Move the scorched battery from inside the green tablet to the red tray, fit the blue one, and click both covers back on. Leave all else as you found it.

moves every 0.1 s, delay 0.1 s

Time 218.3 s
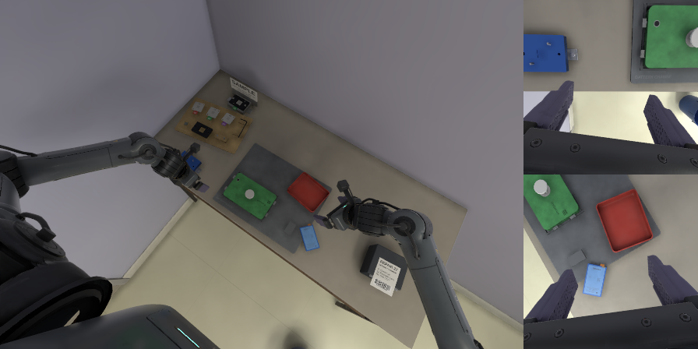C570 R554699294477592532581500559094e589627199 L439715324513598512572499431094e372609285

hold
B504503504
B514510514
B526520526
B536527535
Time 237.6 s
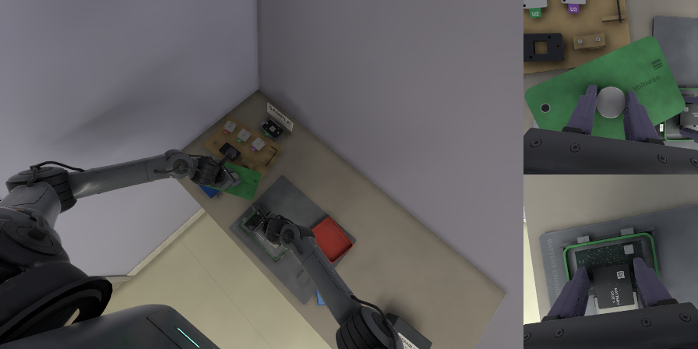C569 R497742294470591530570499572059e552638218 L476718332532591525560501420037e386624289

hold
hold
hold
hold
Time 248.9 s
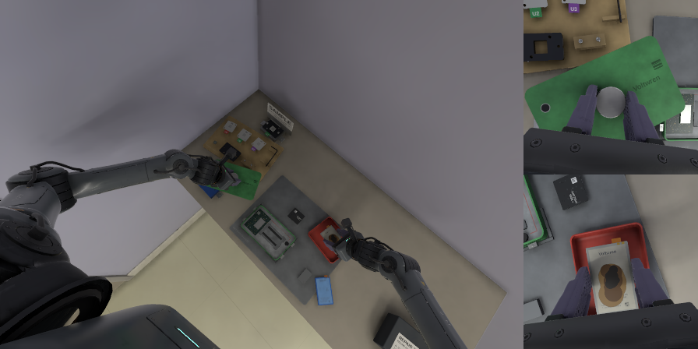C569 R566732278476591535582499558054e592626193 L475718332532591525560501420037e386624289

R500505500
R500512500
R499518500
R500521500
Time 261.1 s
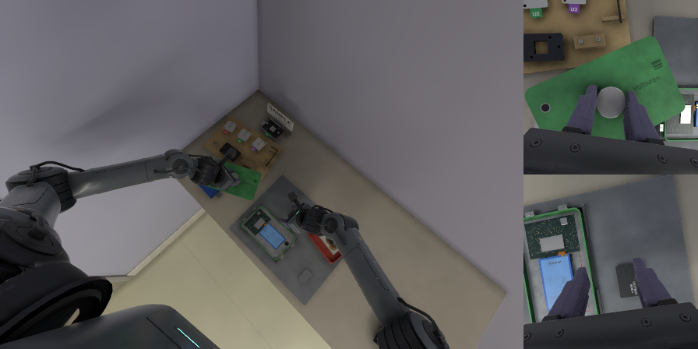C569 R529732302470591530570500572059e569631220 L476718332532591525561501420037e386624289

R505500505
hold
R500500500
hold
R501501500
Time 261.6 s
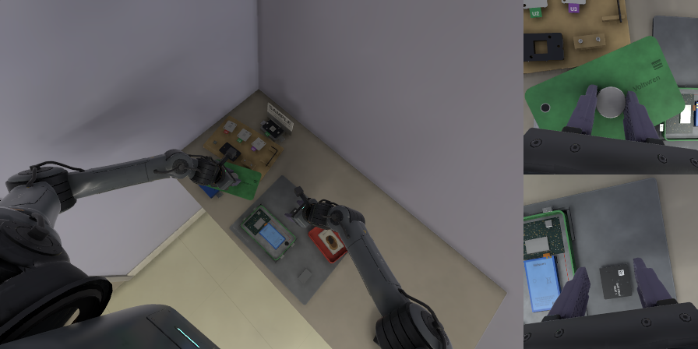C569 R531732304470591530570500572059e569630221 L475718332532591525560501420037e386624289

R501504500
R500508500
R499515500
R500519500
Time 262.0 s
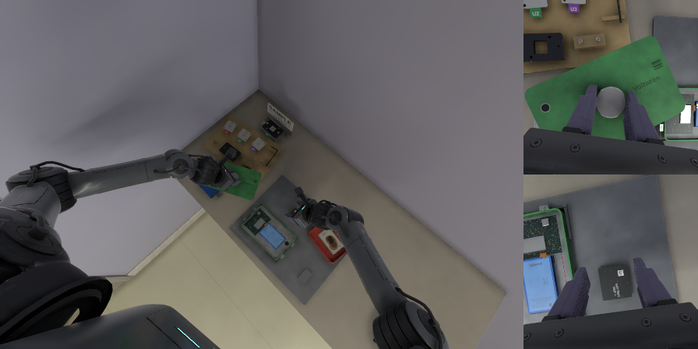C569 R532736304470591530570500572059e566631223 L476718332532591525561501420037e386624289

R500516500
R500512500
R500509500
R500506500
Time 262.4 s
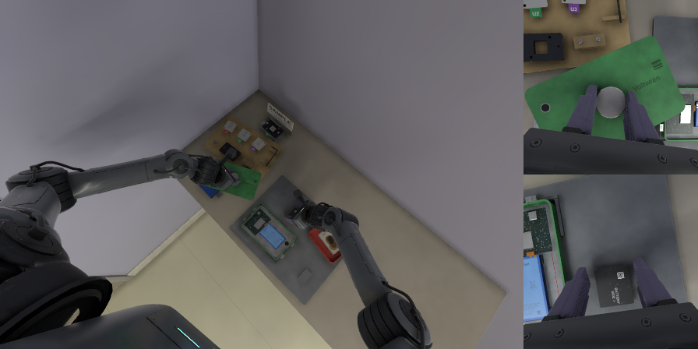C569 R531742304470591530570500572059e560631226 L475718332532591525561501420037e386624289

R500503500
hold
hold
R500500500500500500477
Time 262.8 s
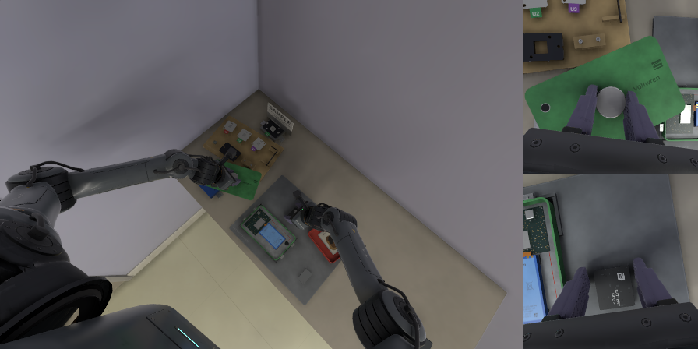C569 R531743304470591530570500572059e559631226 L475718332532591525560501420037e386624289

hold
hold
hold
hold
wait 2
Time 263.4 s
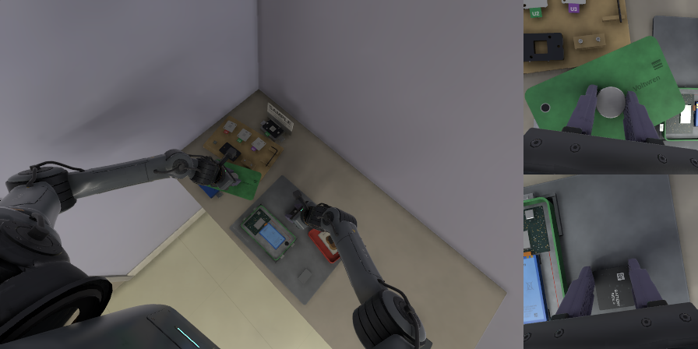C569 R531743304470591530570500572046e559631226 L475718332532591525560501420037e386624289

hold
R500495500
R499489500
R494481498
R484476495
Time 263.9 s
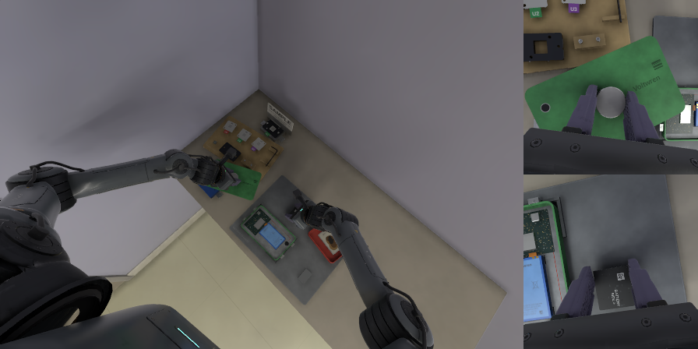C569 R530738304470591530570499572046e564631223 L476718332532591525560501420037e386624289

R469484491
R456495488e491512488
R449500487
R451502486
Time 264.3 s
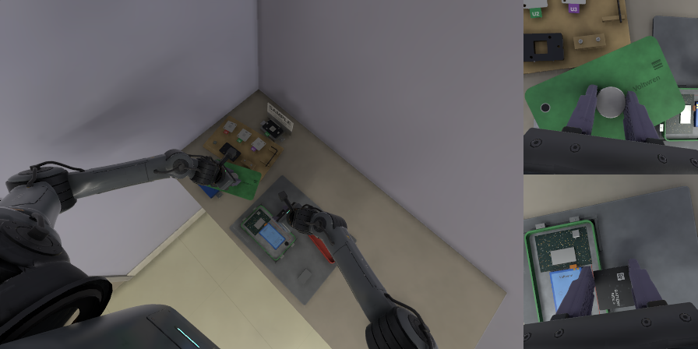C569 R513734299470591530570500572046e563635218 L475718332532591525560501420037e386624289

R456505488
R463509490
R478512494
R493512498
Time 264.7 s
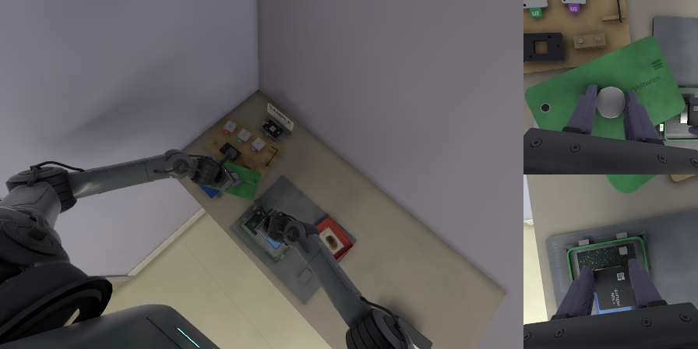C569 R497737295470591530570500571046e555638217 L475718332532591525561501420037e386624289

R500508500
hold
hold
hold
R501501500
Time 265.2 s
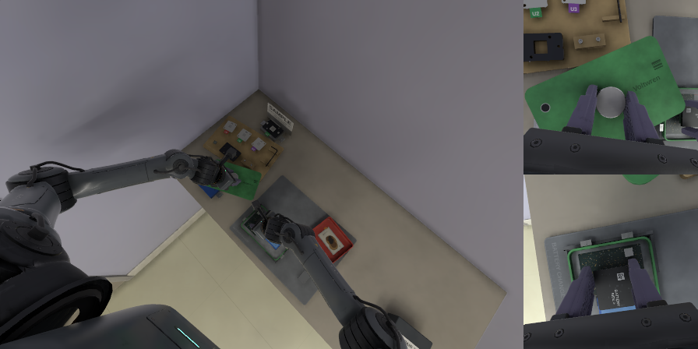C569 R497739295470591530570500572046e553638218 L475718332532591525560501420037e386624289

R501503500
R500504500
R499504500500500500510
R500502500500500500506
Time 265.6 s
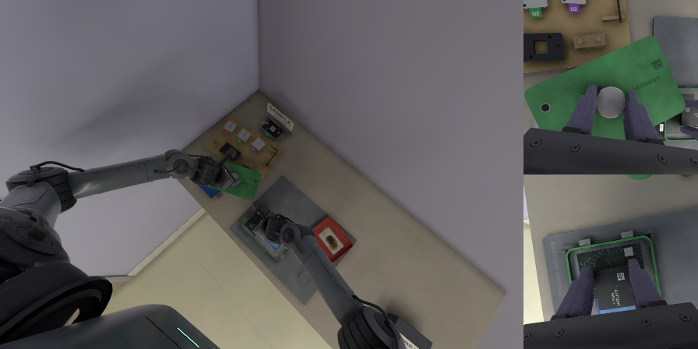C569 R497741295470591530570500572046e552638218 L475718332532591525561501420037e386624289

hold
hold
hold
hold
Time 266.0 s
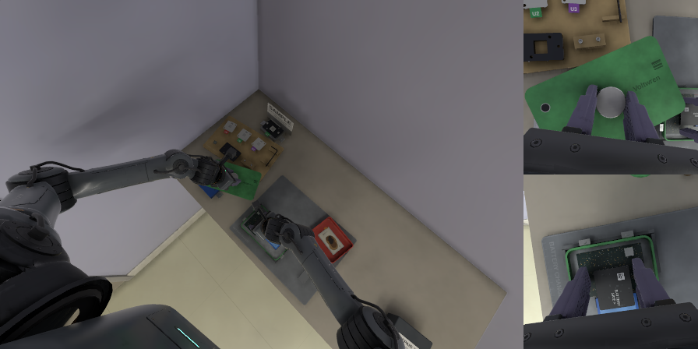C569 R497741295470591530570500572056e552638218 L475718332532591525560501420037e386624289

hold
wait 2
R500497500
R500494500
R501495500
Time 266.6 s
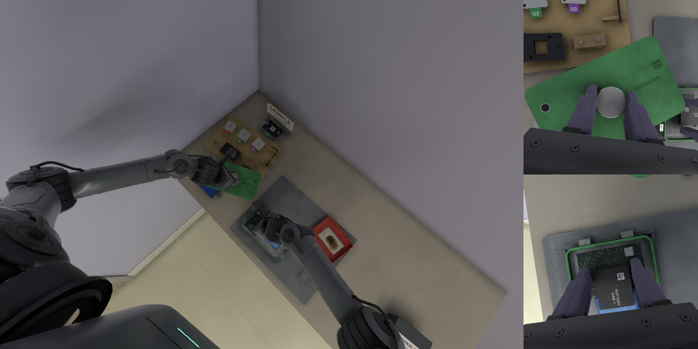C569 R497740295470591530570500572052e553638218 L475718332532591525560501420037e386624289

R501498499
R500499499
hold
hold
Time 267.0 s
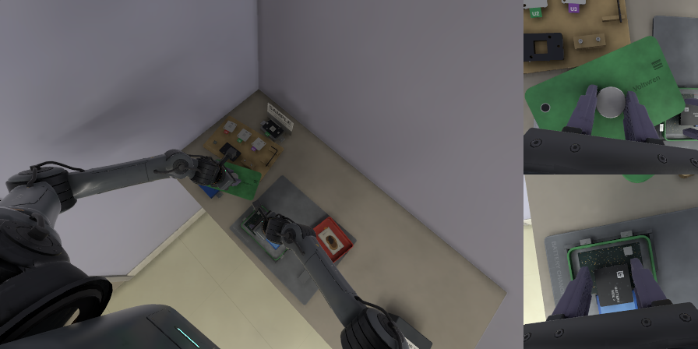C569 R497739294470591530570500572052e554638218 L475718332532591525560501420037e386624289

R500500500500500500472
hold
hold
hold
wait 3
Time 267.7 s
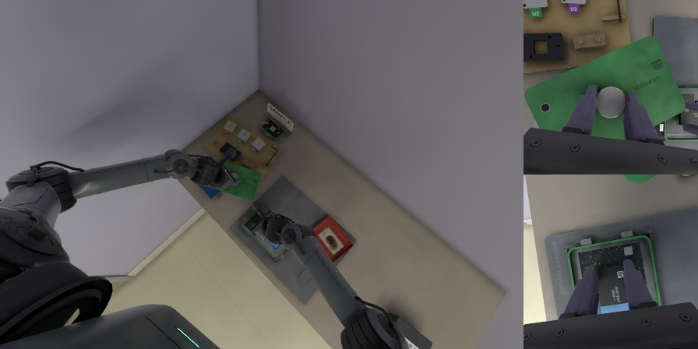C569 R497739294470591530570500572024e554638218 L475718332532591525560501420037e386624289

hold
R500501500
R501505499
R501509499
R501509499
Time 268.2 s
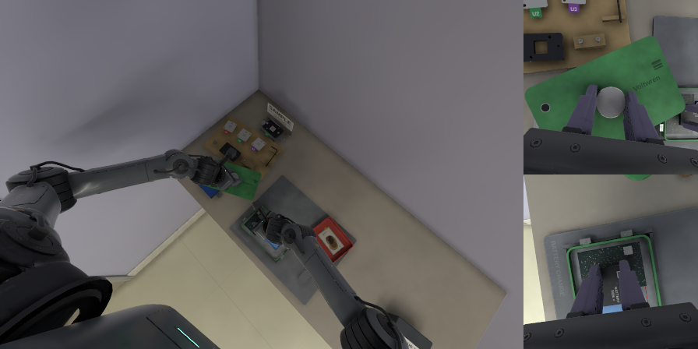C569 R497740294470591530570500572024e553638218 L476718332532591525560501420037e386624289

R501512498
R502514497
R502516497
hold
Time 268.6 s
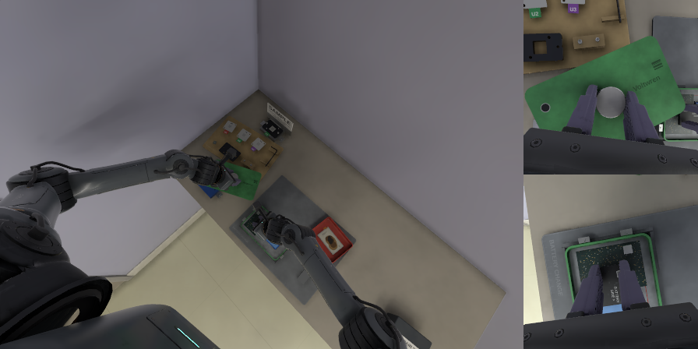C569 R498741294469590530570500572024e553638218 L476719332532591525560501420037e386624289

R501515498
R499500500500500500500
hold
R499500500500500500500 L499500500
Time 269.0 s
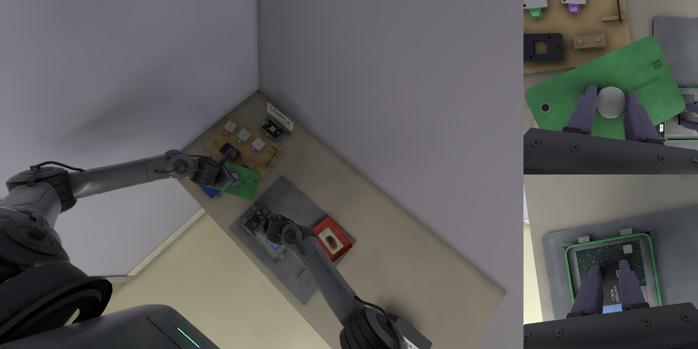C569 R498741294469590530570500572024e553638218 L476718332532591525560501420037e386624289

hold
hold
R498502500
R498503500
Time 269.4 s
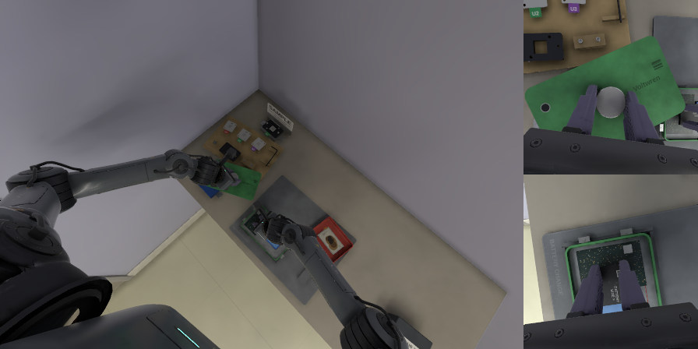C569 R498740294470591530570500572024e553638218 L476718332532591525560501420037e386624289

hold
R498503500
hold
R498503500500501500500
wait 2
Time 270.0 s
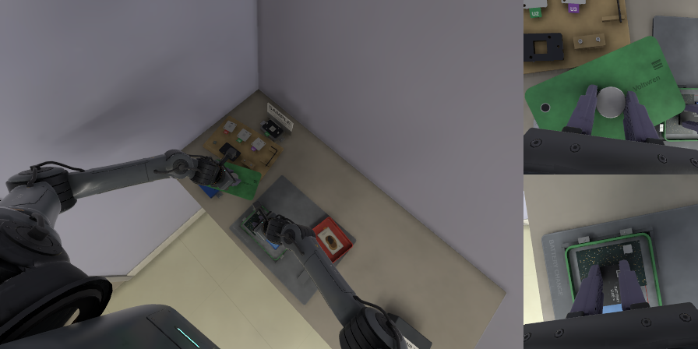C569 R498740294470591530570500571024e553638218 L475718332532591525560501420037e386624289

R498497500
R499490499500500500536 L500500499
R506479495 L504501495500501500500
R515473488501501499500 L509502489500503500500
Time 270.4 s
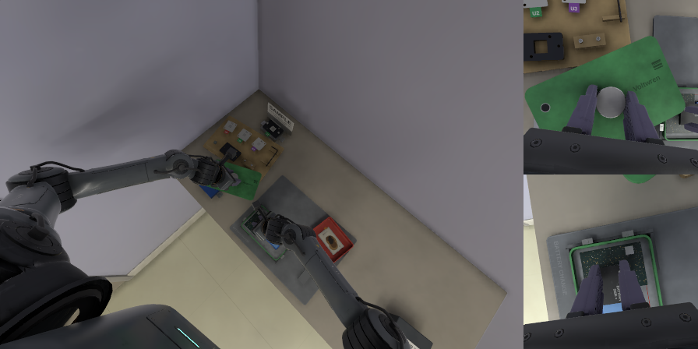C569 R498736293470591530570500571024e558638216 L476718331532591525560501420037e387624289

R526480477501503498500 L517504478500506499500
R532490469500504498500 L522505468500509499500
R536495465500505498500e533498462 L526507461500511499500
R537496466501505497500e531496460 L529507459501512499500
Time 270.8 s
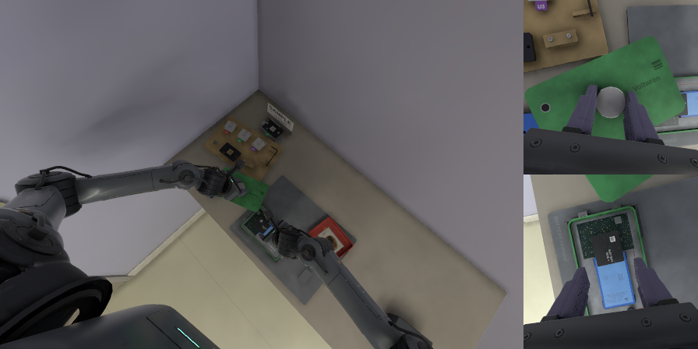C569 R511729281475591532574497567060e573637202 L485721318536591521549500413037e389628287

R537496465501504497500e530493462 L530507458501512499500
R536496466501504498500 L530507458500512499500
R534496469500504498500 L530507458500512499500
R529497473500504498500 L529508459500511499500
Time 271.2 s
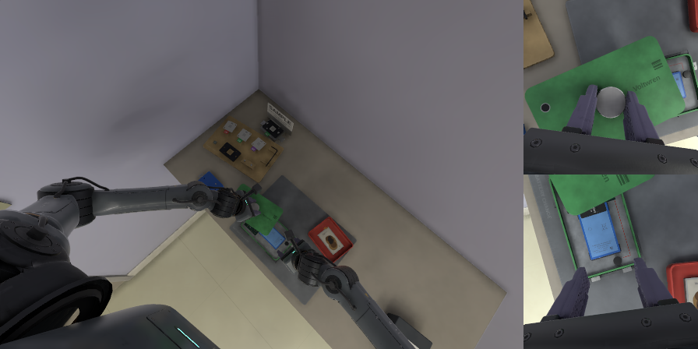C569 R527727266481592535578493562060e586633186 L499724299541590514532500405037e396634283

R520498481 L525512463500510499500
R512499488500501499500 L521517470500509499500e518513489
R505499496 L513522482500506499500
L506524490
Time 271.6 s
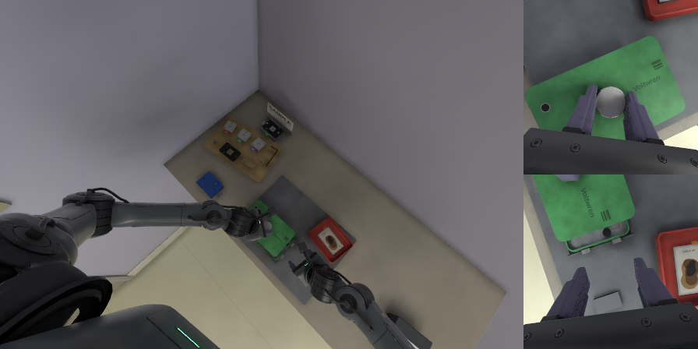C569 R534727260483592535580491560060e590630180 L508732286544590509520500402037e404640279

L502519497
L500514499
L500507500
hold
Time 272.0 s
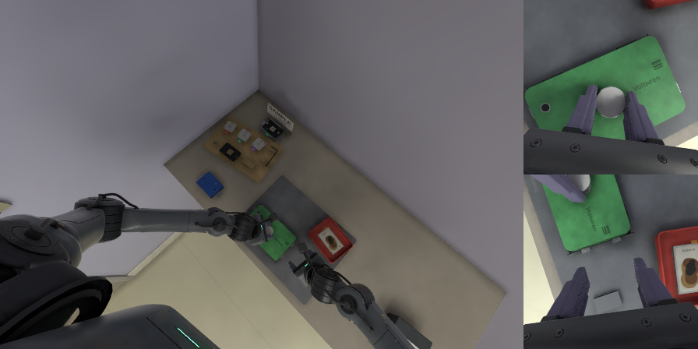C569 R534727260483592535580492560060e590630180 L508738285544589509519500402037e407642278

hold
L499502500
L500504500500501500500
L500505500
L500504501
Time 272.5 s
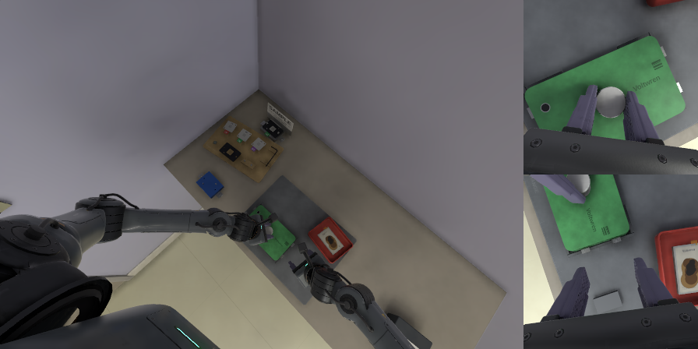C569 R534727260483592535580492560060e590630180 L508739285544589508518500402037e408642278

L500502500
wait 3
L499503500500499500500
L499504500
L498507500
L497510499
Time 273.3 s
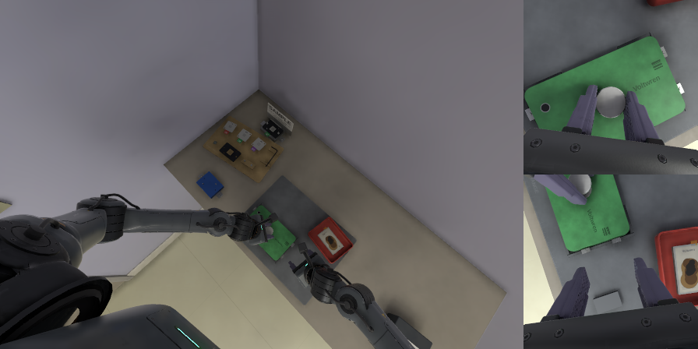C569 R534727260483592535580491560060e590630180 L509740285545589508519499402037e408642278

L496514499
L495517499
L494519499500501502500
hold
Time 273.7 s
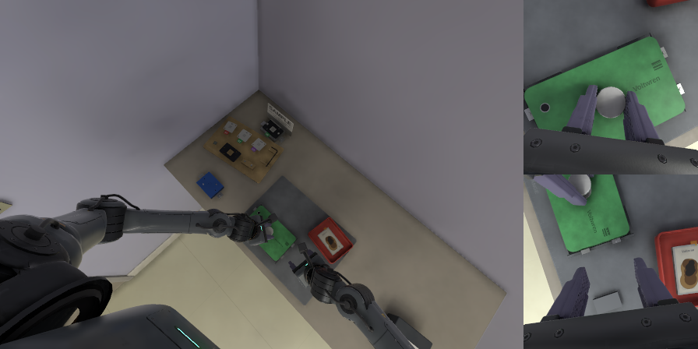C568 R535726257483592535579491561060e593629177 L510739281545589509521500402037e410641273

L500500499500500500500
hold
hold
hold
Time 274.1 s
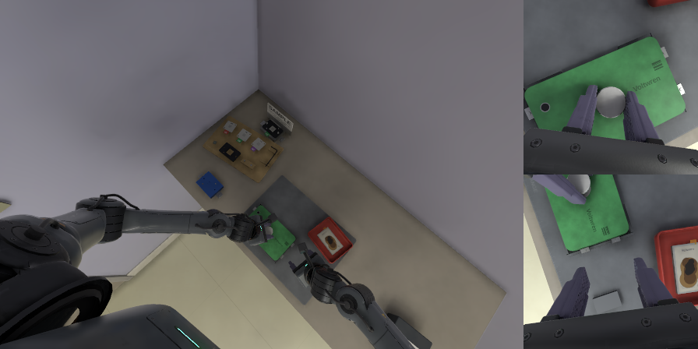C569 R533727260483592535580492560060e590630180 L508740285545589509520500402037e408642278

hold
L500500499499501500500
L500501499499501501510
L500501499499502501509
hold
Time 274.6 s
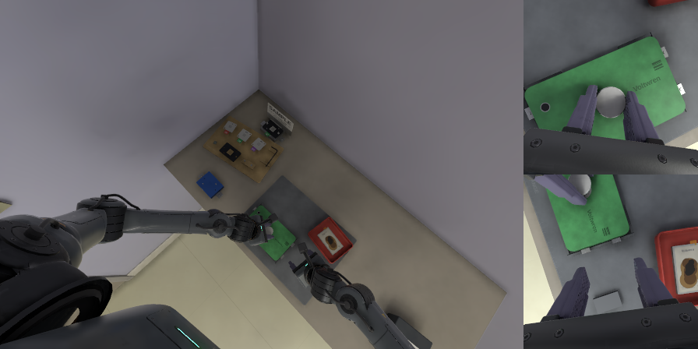C569 R534727260483592535580491560060e590630180 L508740285544589509520500402037e408642278

hold
L500501500
hold
hold
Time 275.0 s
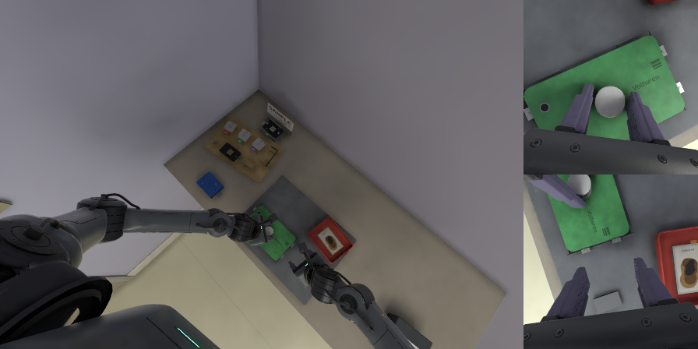C569 R534727260483592535580492560060e590630180 L508740285544589508518499402046e408642278

hold
hold
hold
L501501500500500500481
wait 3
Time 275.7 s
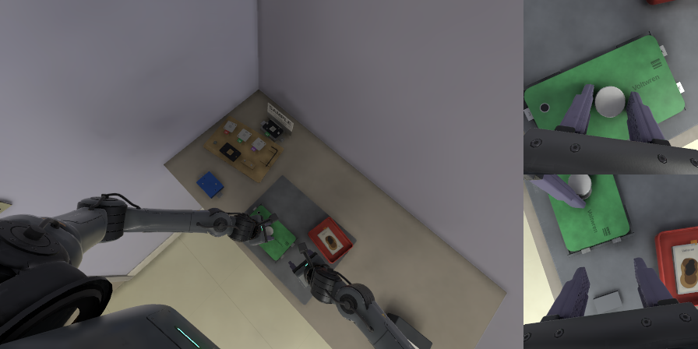C569 R534727260483592535580492560060e590630180 L508740285544589508518500402038e408642278

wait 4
L500500499
L500499499
hold
hold
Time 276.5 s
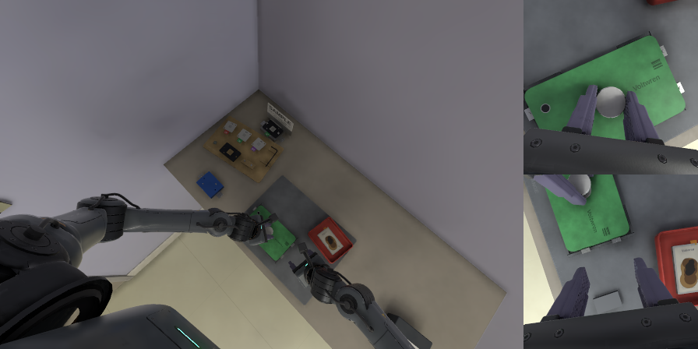C569 R533727260483592535580492560060e590630180 L508740285544589508519500402037e408642278

hold
hold
L500499500
L500497500
hold
